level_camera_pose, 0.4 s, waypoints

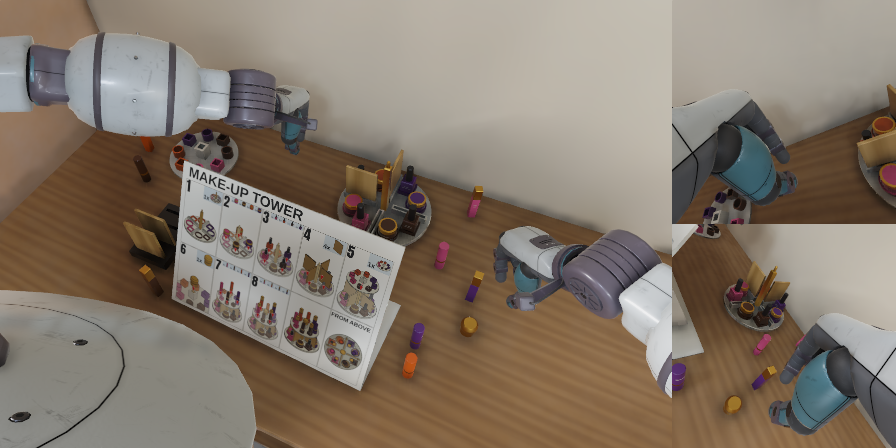R 277 754 427, -1 100 0, -19 0 98, 14, tips 22 34 153, 23 82 155, 9 54 93. L -92 742 765, 2 100 8, -22 8 -97, 4, tips 22 -41 153, 24 -76 155, 9 -54 93. Base. Camera 923, -1 80 60, 100 1 0
R569689357499600500481500598014t500500500i500500500m500500500 L477686441502600508478508403004t500500500i500500500m500500500 B500500500

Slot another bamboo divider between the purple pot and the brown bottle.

R569689357499600500481500598013 L440678436502600509478509403004
